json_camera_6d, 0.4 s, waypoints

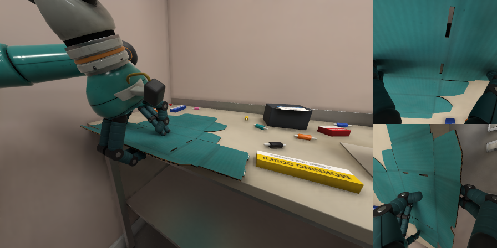R -71 37 253, 21 75 62, -48 63 -61, 48, tips 0 -31 130, 12 34 132, -12 34 132. L -152 20 446, 9 90 43, -85 -15 50, 126, tips 0 102 125, 12 -104 127, -12 -102 129. Base. Head 22 19. Camera 163, 0 -95 -32
{"right": {"position": [-0.071, 0.037, 0.253], "rotation": [0.855, 0.172, -0.490, -0.477, 0.634, -0.609], "gripper": 0.048, "thumb": [0.000, -0.031, 0.130], "index": [0.012, 0.034, 0.132], "middle": [-0.012, 0.034, 0.132]}, "left": {"position": [-0.152, 0.020, 0.446], "rotation": [-0.514, 0.415, -0.751, -0.852, -0.151, 0.500], "gripper": 0.126, "thumb": [0.000, 0.102, 0.125], "index": [0.012, -0.104, 0.127], "middle": [-0.012, -0.102, 0.129]}, "base": [0.000, 0.000, 0.000], "head": [0.382, 0.325]}

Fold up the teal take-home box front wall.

{"right": {"position": [-0.041, 0.014, 0.297], "rotation": [0.852, 0.172, -0.494, -0.497, 0.562, -0.661], "gripper": 0.031, "thumb": [0.000, -0.031, 0.130], "index": [0.012, 0.027, 0.130], "middle": [-0.012, 0.027, 0.130]}, "left": {"position": [-0.154, 0.032, 0.447], "rotation": [-0.532, 0.402, -0.745, -0.844, -0.173, 0.509], "gripper": 0.126, "thumb": [0.000, 0.101, 0.126], "index": [0.012, -0.097, 0.132], "middle": [-0.012, -0.102, 0.129]}, "base": [0.000, 0.000, 0.000], "head": [0.379, 0.325]}
